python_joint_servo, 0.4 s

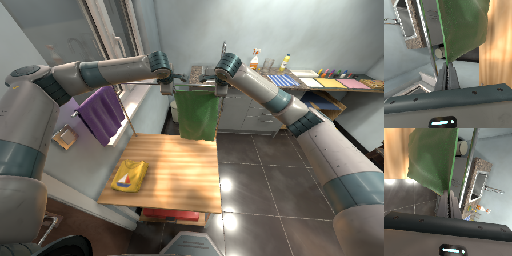R joints 75 21 -61 100 39 -98 -30, 773 -83 1272, 67 0 -74, 74 0 67, 3. L joints 95 34 -90 103 55 -77 -17, 774 153 1272, 67 0 -74, -74 0 -67, 3. Torso joints 901. Base. Head 4 45. Camera 139 6 1629, 70 5 -71, 7 -100 0
right.servo_j([1.313, 0.366, -1.056, 1.739, 0.673, -1.707, -0.519])
right.gripper.move(0.003)
left.servo_j([1.666, 0.600, -1.571, 1.795, 0.959, -1.346, -0.305])
left.gripper.move(0.003)
torso.move(0.901)
base.move(0.000, 0.000, 0.000)
head.move(0.071, 0.786)

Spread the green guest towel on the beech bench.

right.servo_j([1.298, 0.369, -1.063, 1.713, 0.661, -1.674, -0.533])
right.gripper.move(0.000)
left.servo_j([1.646, 0.583, -1.577, 1.760, 0.943, -1.325, -0.313])
left.gripper.move(0.000)
head.move(0.071, 0.787)
